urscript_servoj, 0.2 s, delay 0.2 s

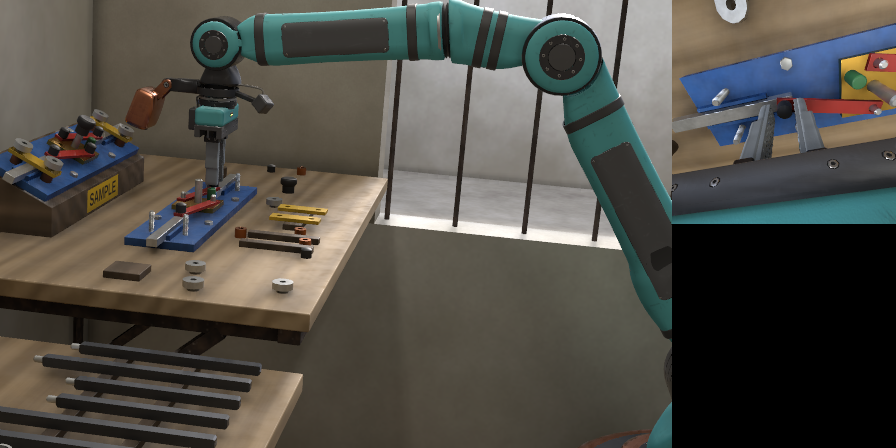R joints -6 26 71 0 82 0, 912 97 49, 0 0 -100, -11 99 0, 23. Camera 250 1839 447, 24 -94 -24, -96 -26 7
servoj([-0.1133, 0.4571, 1.2428, 0.0023, 1.4365, 0.0002])
rq_move(202)

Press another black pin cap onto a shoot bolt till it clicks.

servoj([-0.1143, 0.4559, 1.2173, 0.0023, 1.4632, 0.0013])
